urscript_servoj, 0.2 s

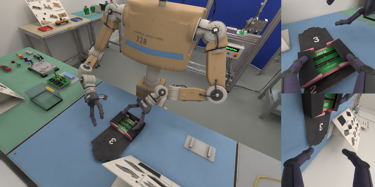R joints 20 22 -27 88 -35 -12 4, 510 -87 101, 61 71 -35, -11 51 85, 78, tips 0 -47 146, 0 47 147. L joints 34 28 -87 107 19 -49 135, 403 26 45, 68 -46 -57, -56 -83 1, 106, tips 0 58 146, 0 -64 144. Torso joints 583. Base. Camera 794 249 682, -66 -28 -69, -44 90 6
servoj([0.3515, 0.3886, -0.4639, 1.5435, -0.6131, -0.2050, 0.0779]) # right
rq_move(98) # right
set_thumb([0.000, -0.047, 0.146]) # right
set_index([0.000, 0.047, 0.147]) # right
servoj([0.5901, 0.4814, -1.5233, 1.8738, 0.3394, -0.8567, 2.3551]) # left
rq_move(41) # left
set_thumb([0.000, 0.058, 0.146]) # left
set_index([0.000, -0.064, 0.144]) # left
set_torso([0.583])
set_base([0.000, 0.000, 0.0000])

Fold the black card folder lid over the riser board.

servoj([0.5280, 0.3566, -0.4688, 1.3753, -0.8031, -0.2600, 0.2844]) # right
rq_move(94) # right
set_thumb([0.000, -0.048, 0.146]) # right
set_index([0.000, 0.048, 0.147]) # right
servoj([0.5888, 0.4846, -1.5198, 1.8475, 0.2885, -0.8375, 2.3837]) # left
rq_move(72) # left
set_thumb([0.000, 0.059, 0.146]) # left
set_index([0.000, -0.058, 0.146]) # left
set_base([0.000, 0.000, -0.0002])
